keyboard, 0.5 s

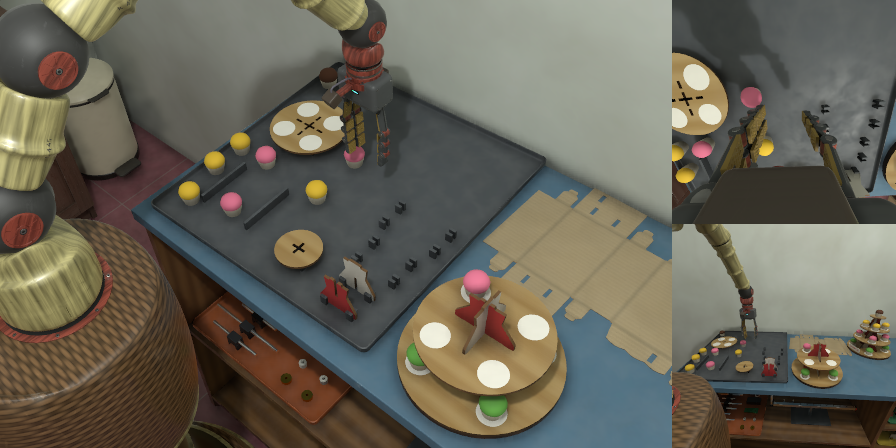R -6 998 1098, 0 100 -1, 71 -1 -70, 58. Base. Camera 1899, -5 74 67, 100 7 0

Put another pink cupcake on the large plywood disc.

> a26 f15 w55 e1
